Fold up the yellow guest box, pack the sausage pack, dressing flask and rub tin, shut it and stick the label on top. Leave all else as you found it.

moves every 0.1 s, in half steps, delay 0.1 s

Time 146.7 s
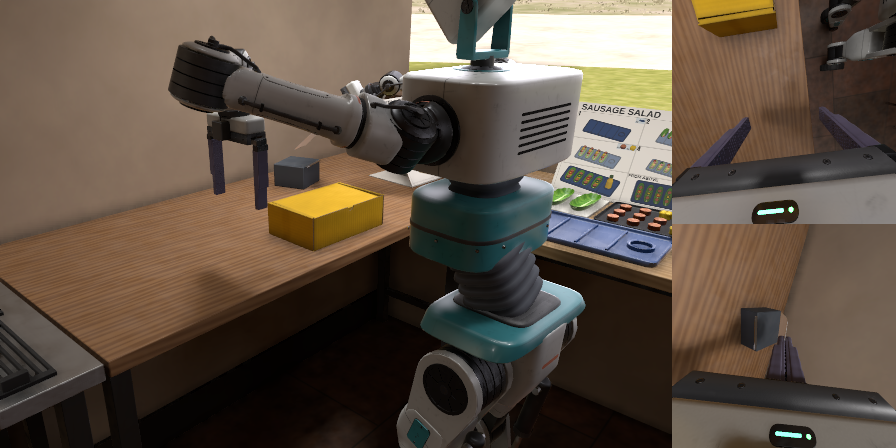C521 R489588685427557537450418527000e608539633 L450594531500600500573500431128e454523456

R512490395493510489500
R512490395493510489500
R512488395493510491500
R510488394493510491500
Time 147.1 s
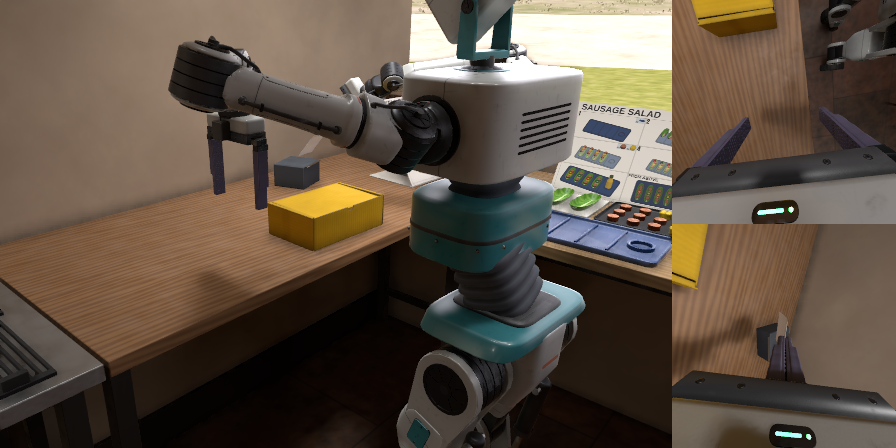C521 R492585662434563540447423535000e611533632 L450594531500600500573500431128e454523456

R510488394493510489500
R510488394493510489500
R510490394493510489500
R510490394495510490500
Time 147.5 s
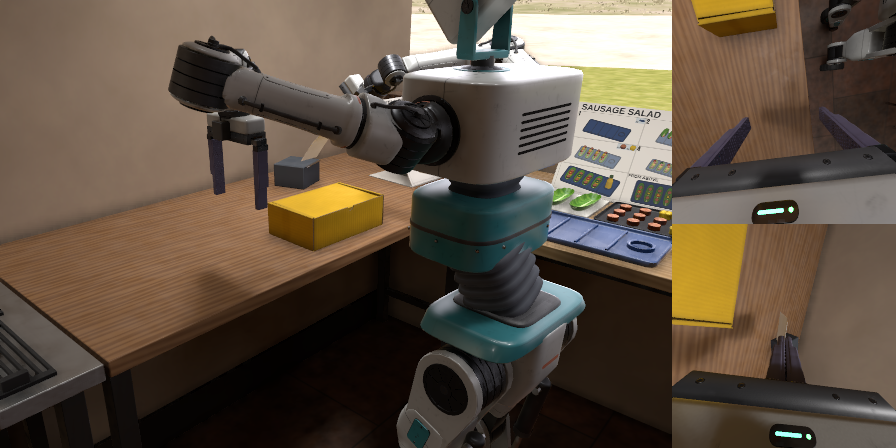C521 R494583642440569541445427542000e608529631 L450594531500600500573500431128e454523456

R512492393495510492500
R512494393495512492500e443462478
R512502395495512490500
R509510402497510490500
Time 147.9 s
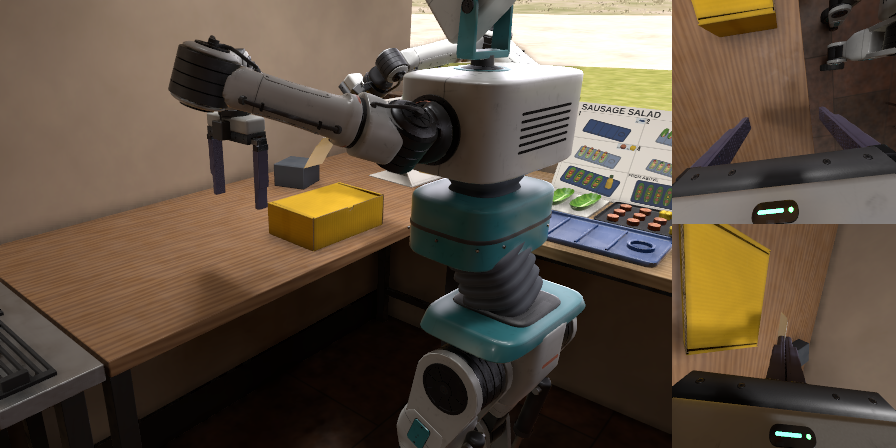C521 R497581616450575544444433550000e594520626 L450594531500600500573500431128e454523456

R507526432496506494500
R502536468498504498500
R501530492
R500516498
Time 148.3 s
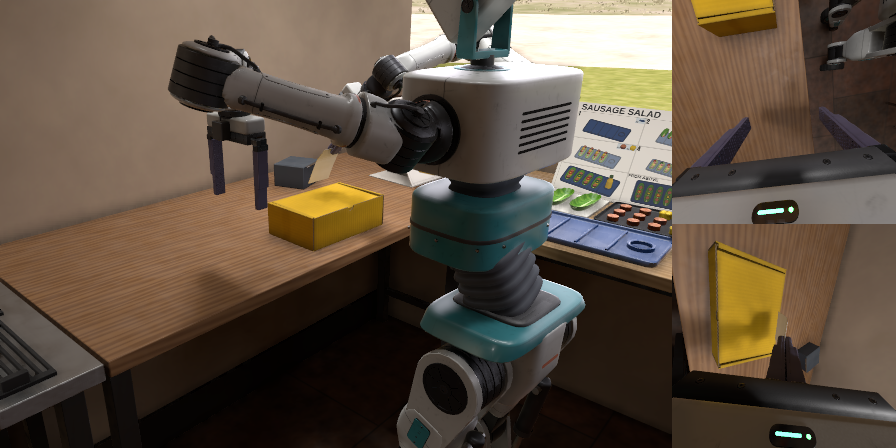C521 R498587607453576545445435553000e586520624 L450594531500600500573500431128e454523456

hold
R500500500
hold
hold
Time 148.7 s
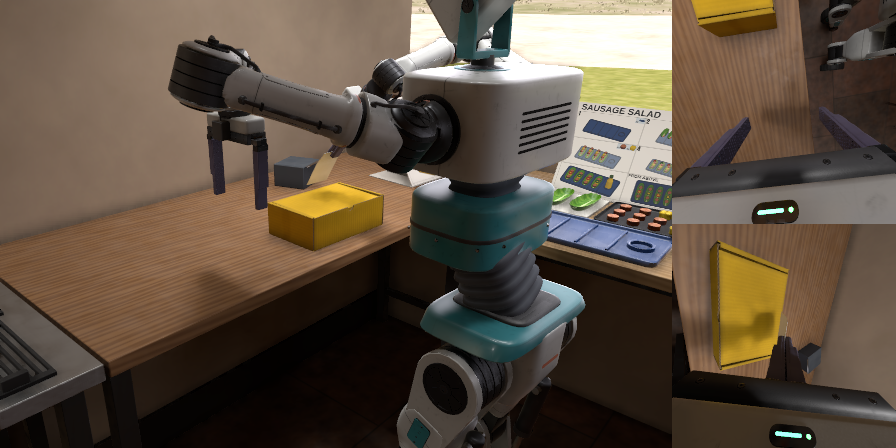C521 R498588607453576544444436553000e586521624 L450594531500600500573500431128e454523456

R500518500
R502538500500502500500
R506546496
R511542493500502500500
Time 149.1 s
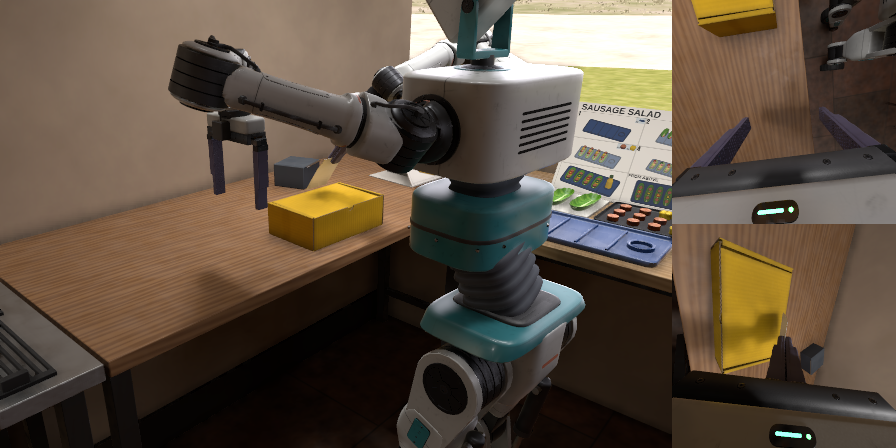C521 R498593607454576545445436553000e585523624 L450594531500600500573500431128e454523456

R515538487e490512499
R517538483
R517538483
R517540485
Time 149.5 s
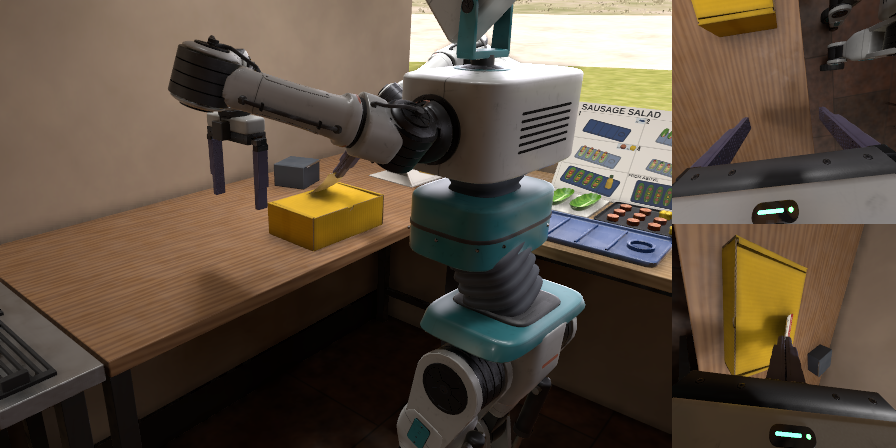C521 R501602604454576545445435553000e583526625 L450594531500600500573500431128e454523456

R513540487
R511540487500500500520
R507524492
R504508496
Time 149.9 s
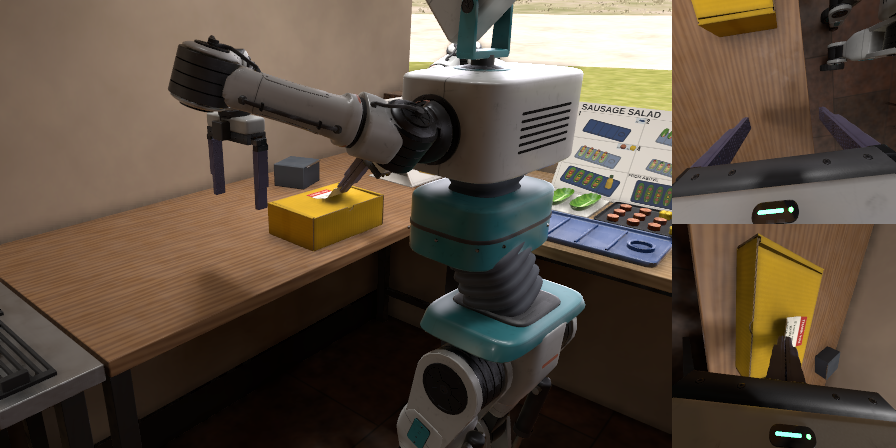C521 R504610601454576545445435553000e580532625 L450594531500600500573500431128e454523456

hold
hold
hold
R502496500
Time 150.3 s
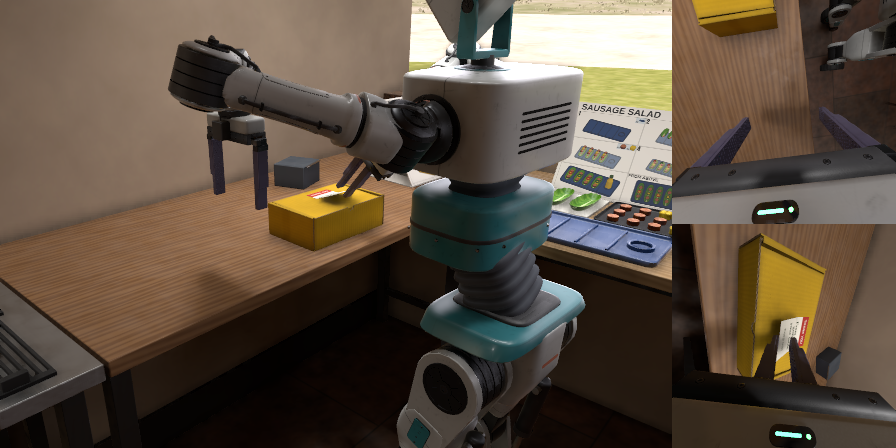C521 R504610601454576545445435553020e580532625 L450594531500600500573500431128e454523456

R511480489
R520464479498500498500
R511466491489500487500
R498480506480500478500
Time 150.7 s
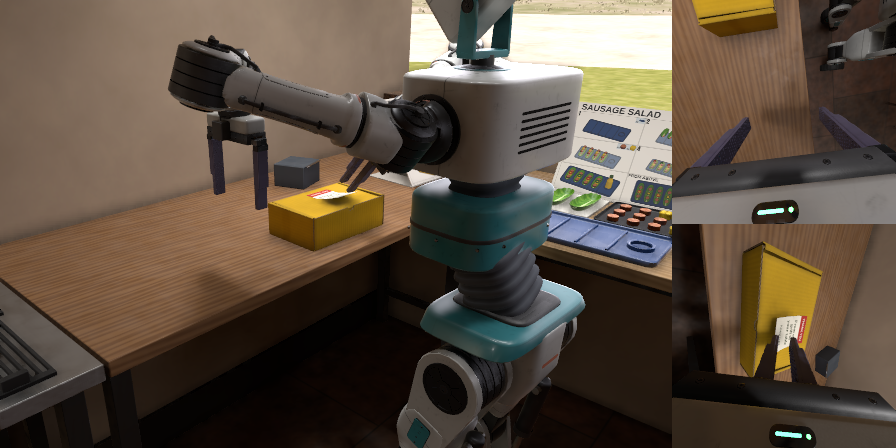C521 R507605599457580542443439555020e582528625 L450594531500600500573500431128e454523456

R487490515476502474500
R483494517474500474500
R479496516474500474500
R481500519474500474500e482504493
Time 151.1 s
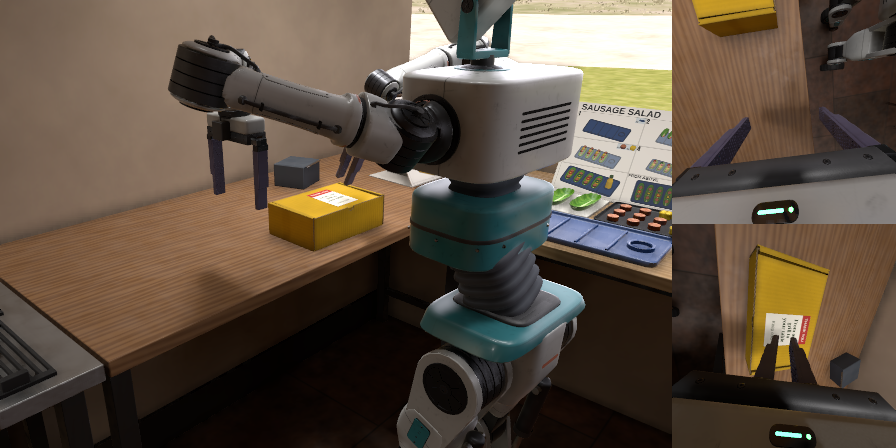C521 R503603602474593526434463565020e583528625 L450594531500600500573500431128e454523456

R483506517474500474500
R481510517476500474500
R481514519476500474500
R483514517476500476500
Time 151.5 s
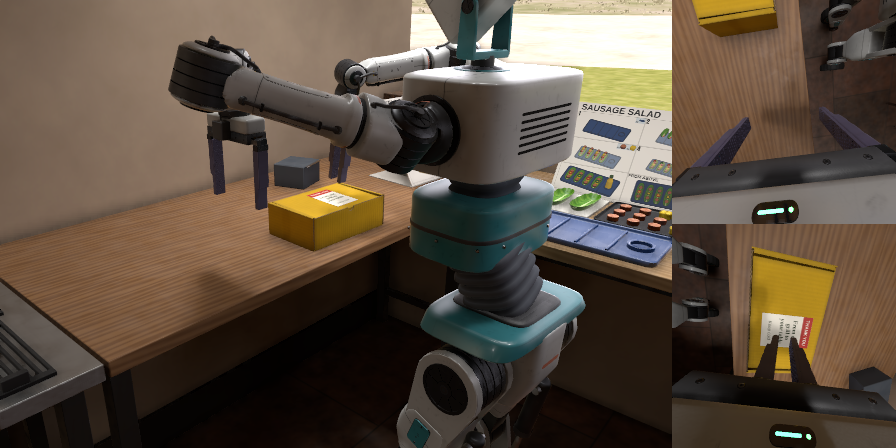C521 R499605606494600507429491570020e575532622 L450594531500600500573500431128e454523456

R489512511485500487500
R498508504
R502504500
hold
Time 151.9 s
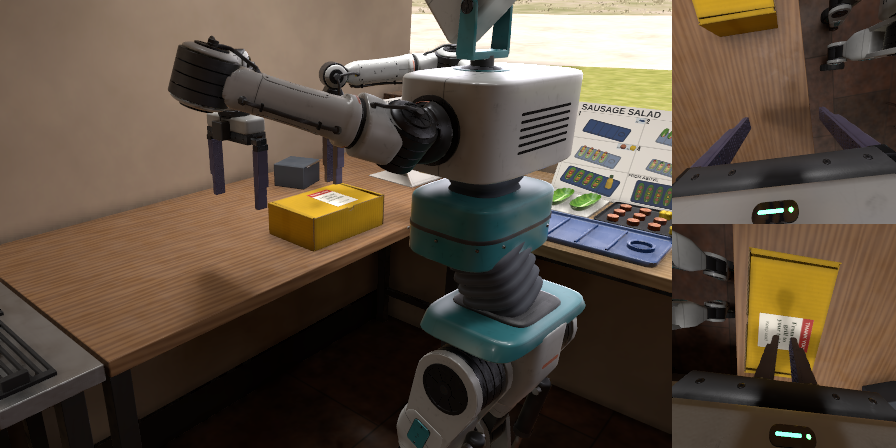C521 R498607607500600500429500570020e572534621 L450594531500600500573500431128e454523456

hold
hold
R498530498
R496558496
R496556496
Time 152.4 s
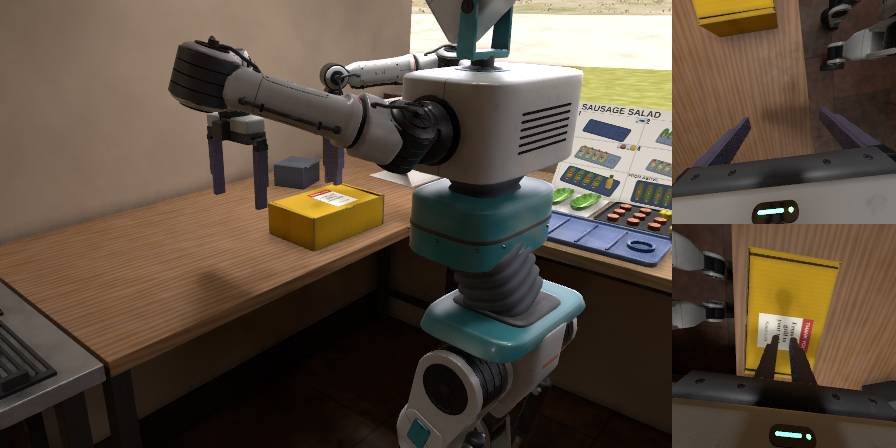C521 R498609607500600500429500570020e572536621 L450594531500600500573500431128e454523456

R498536500
R500518500
R502508500
R502484500
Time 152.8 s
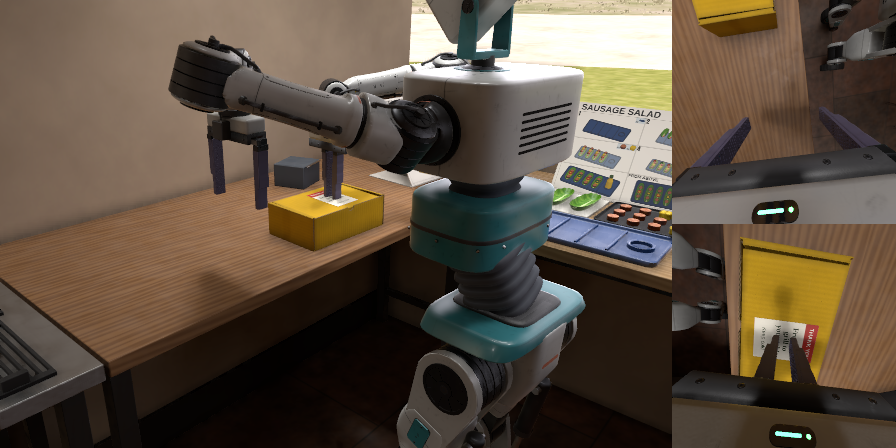C521 R497617606499600501429499570020e571539621 L450594531500600500573500431128e454523456

R502460500498500498540
R500462500498500500540
R500484500500500500540
R500498500500500500540
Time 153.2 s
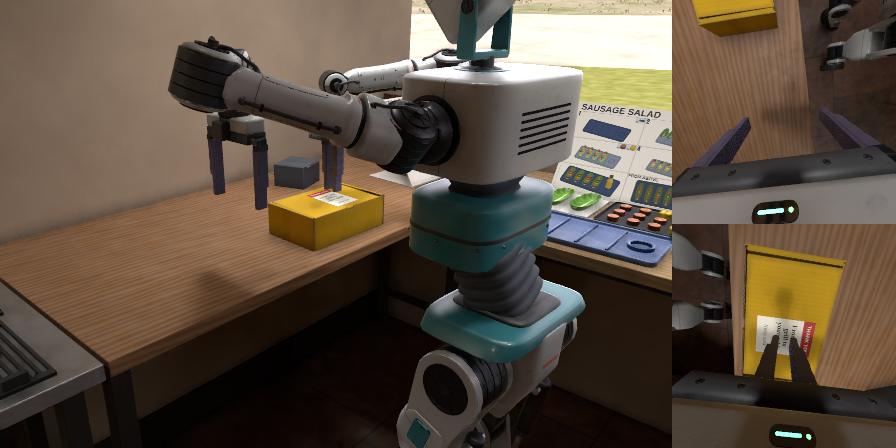C521 R498611606500600500429500570020e571537621 L450594531500600500573500431128e454523456

R500500500500500500540
R500500500500500500524
hold
hold
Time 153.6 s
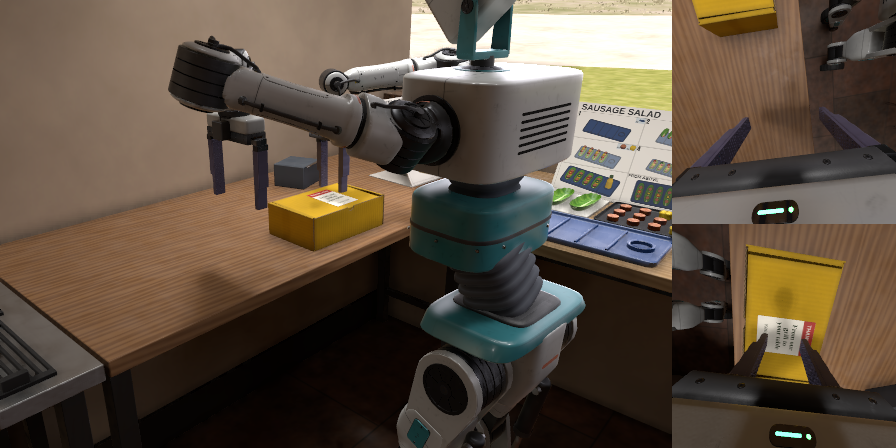C521 R498611607500600500429500570066e571537621 L450594531500600500573500431128e454523456

R500504500
R500518500
R500532500
R500534500
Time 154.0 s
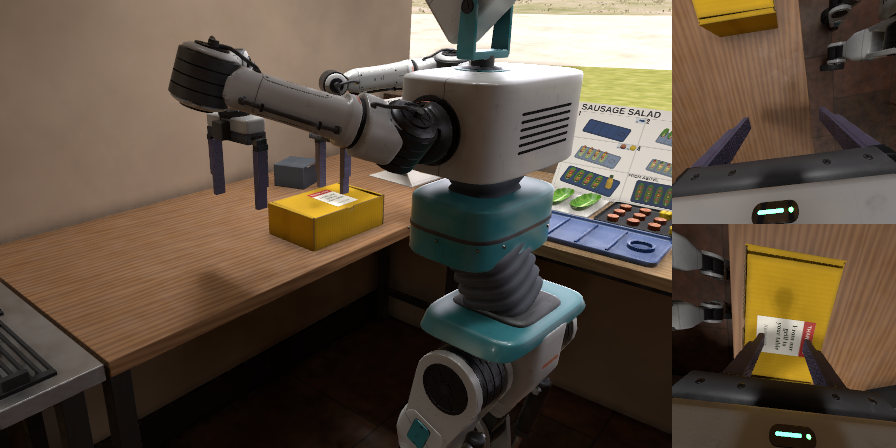C521 R498612606500600500429500570072e571538621 L450594531500600500573500431128e454523456

R500526500
R500516500
R502506500
R502468500
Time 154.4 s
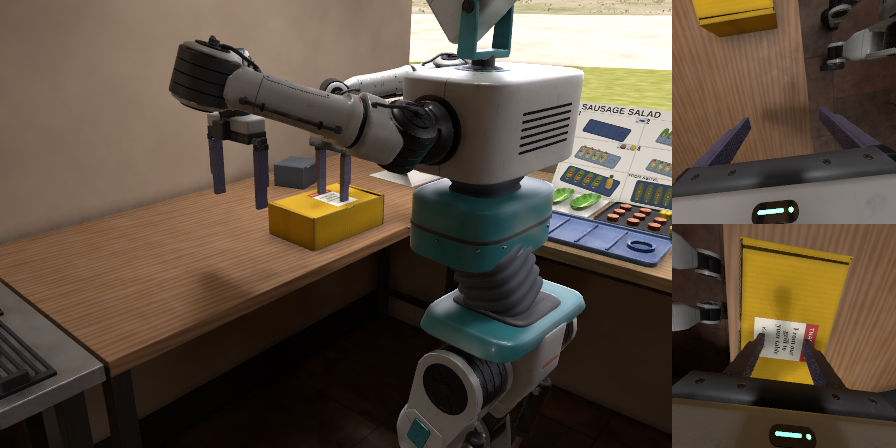C521 R497616607499600501429499570071e571540621 L450594531500600500573500431128e454523456

R506426500498500498540
R526406504498500498540
R552416508500500498540e545450515
R569438515500500500540
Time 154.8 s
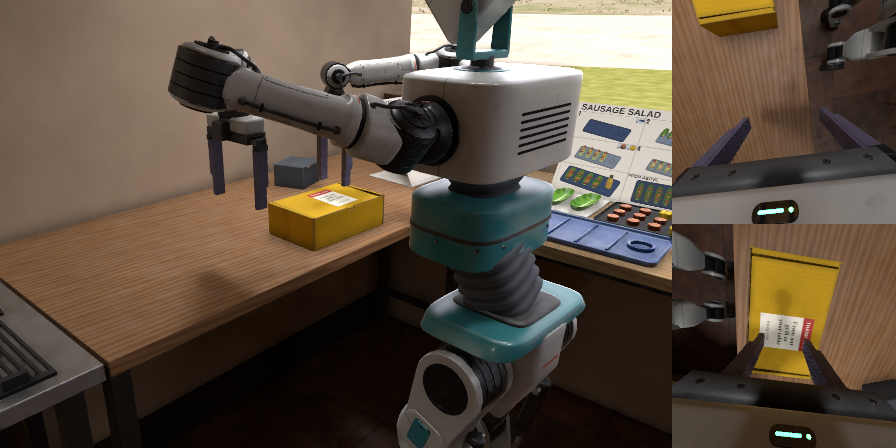C521 R500604607500600500429500570072e574534622 L450594531500600500573500431128e454523456

R575458518498500500540
R555476512498500498536
R530488506
R512496501
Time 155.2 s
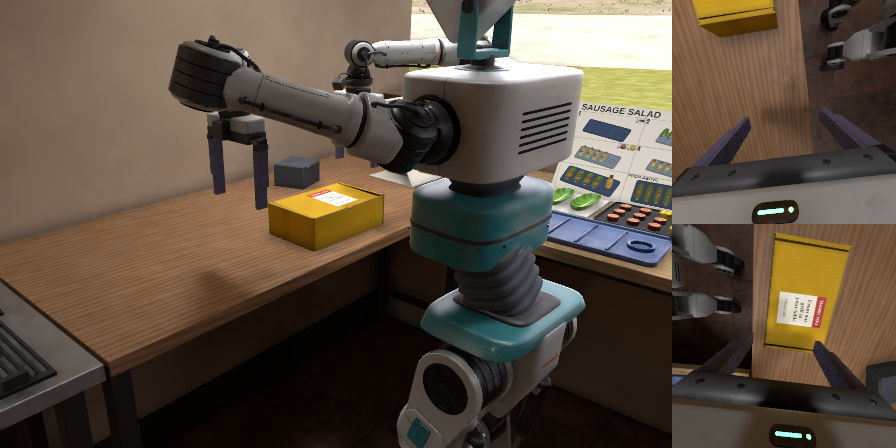C521 R514594610499600500429499570112e587528627 L450594531500600500573500431128e454523456

hold
R500500500500500500500
hold
hold
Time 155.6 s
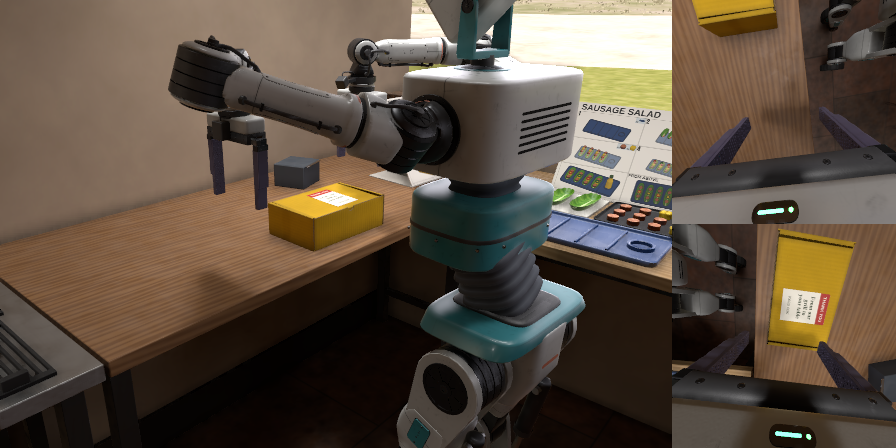C521 R515593610500600500429500570128e589527627 L450594531500600500573500431128e454523456

hold
hold
hold
hold
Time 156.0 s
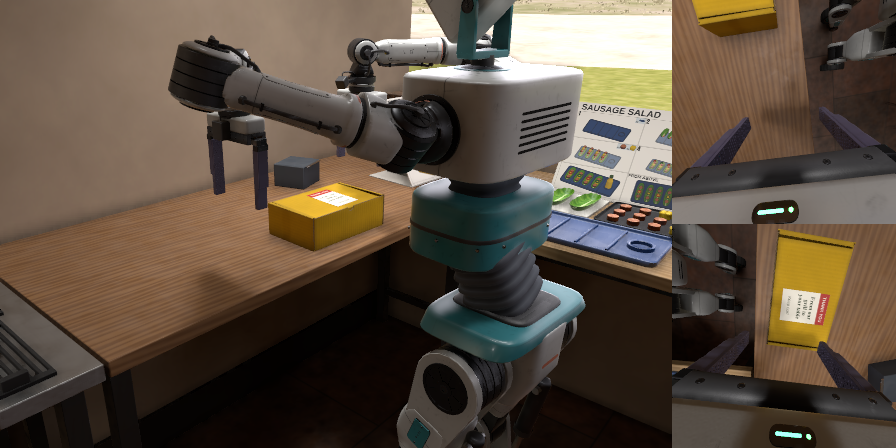C521 R515593610500600500429500570128e589527627 L450594531500600500573500431128e454523456

hold
hold
hold
hold
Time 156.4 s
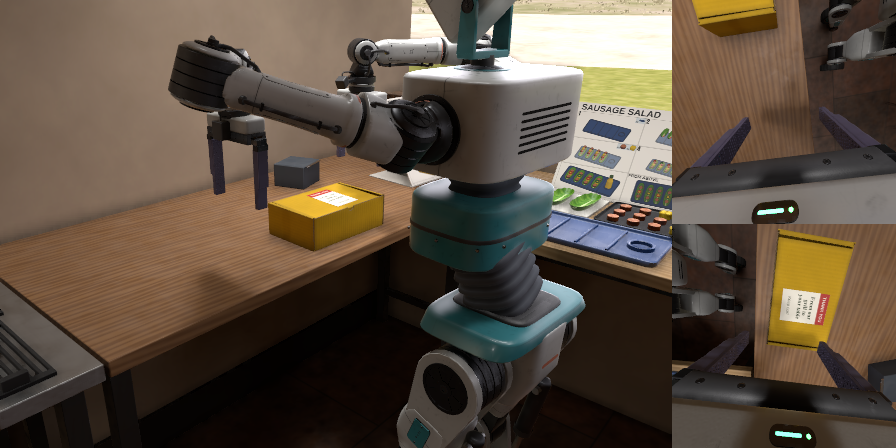C521 R515593610500600500429500570128e588527627 L450594531500600500573500431128e454523456

done
